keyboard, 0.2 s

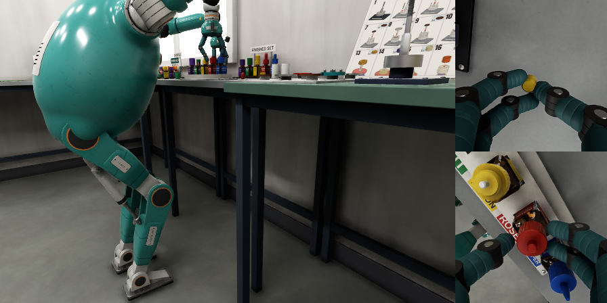R -63 -68 1232, 0 100 0, 100 0 10, 31, tips 0 -25 145, 12 23 146, -12 23 147. L -35 -48 1509, 13 99 2, -68 11 -72, 0, tips 0 10 144, 12 -12 147, -12 1 143. Base. Camera 883, 0 28 96, 100 2 0

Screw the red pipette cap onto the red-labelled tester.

R> q23 L> a8 r31 s22
